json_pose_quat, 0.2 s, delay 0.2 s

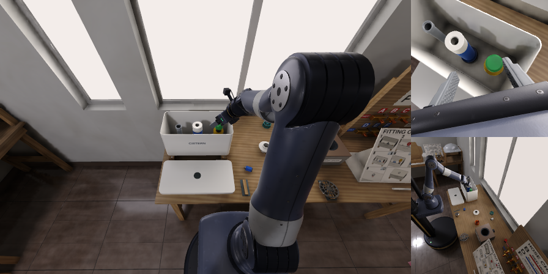R 555 92 268, 39 39 -83, 72 -70 1, 80. Base. Camera 17 154 802, 63 0 -77, 0 -100 0
{"arm": {"position": [0.555, 0.092, 0.268], "rotation": [0.108, -0.881, -0.374, -0.270], "gripper": 0.080}, "base": [0.000, 0.000, 0.000]}

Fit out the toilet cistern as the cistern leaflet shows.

{"arm": {"position": [0.458, 0.119, 0.255], "rotation": [0.133, -0.825, -0.499, -0.230], "gripper": 0.094}}
